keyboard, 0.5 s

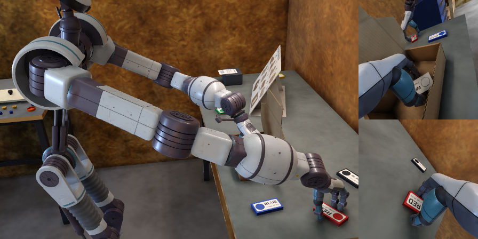R 460 924 998, 8 99 -10, 82 -1 57, 68, tips 22 14 153, 30 101 155, 5 102 155. L 247 922 1336, 0 100 -1, -69 1 73, 66, tips 21 -14 153, 30 -101 154, 6 -101 155. Base. Camera 946, -3 47 88, 100 7 0

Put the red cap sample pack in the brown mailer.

R> x15 thumb 0 6 0 index 0 -8 0 middle 0 -8 0
